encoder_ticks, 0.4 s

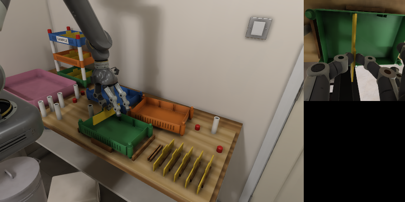R joints -6 28 -4 124 -18 39 89, 471 -11 964, -9 -12 -99, 2 -99 12, 0, tips 0 -13 176, 30 95 176, 0 10 178, -30 95 176. Torso joints 856. Camera -60 -571 1422, 74 45 -50, 53 -85 3
1974,2365,2001,3460,1839,2493,3063,0,0,-13,176,30,95,176,0,10,178,-30,95,176,856

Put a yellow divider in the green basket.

1974,2386,2000,3460,1846,2468,3072,0,0,-7,174,30,95,176,0,1,174,-30,95,176,856
